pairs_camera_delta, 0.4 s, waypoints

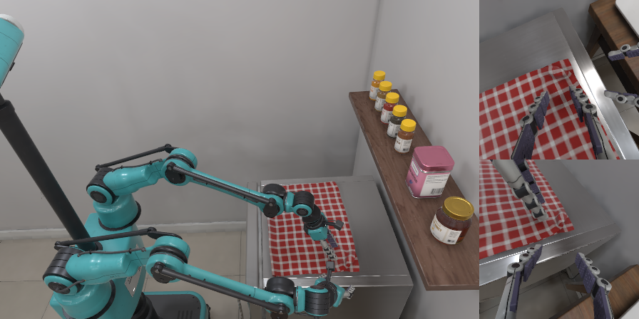R 333 418 1180, 48 13 87, 82 29 -50, 70. L 336 325 1262, 51 71 49, -22 66 -72, 44. Camera 2005, -9 -75 -65

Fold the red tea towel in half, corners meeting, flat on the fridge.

R: position x=+0 y=+0 z=+0 rotation rx=-0.1 ry=+0.0 rz=+0.0 | L: position x=+2 y=-2 z=+2
